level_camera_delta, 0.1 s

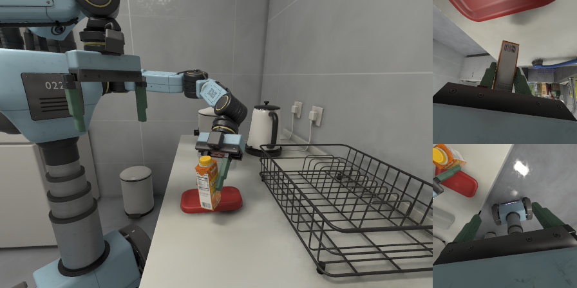R -201 86 400, 0 100 0, -64 0 -77, 110. L -10 233 416, -24 71 -66, 91 -8 -41, 36. Camera 345, 1 31 95, 100 -2 0

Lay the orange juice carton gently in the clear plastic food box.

R500500500 L502497531509509487495
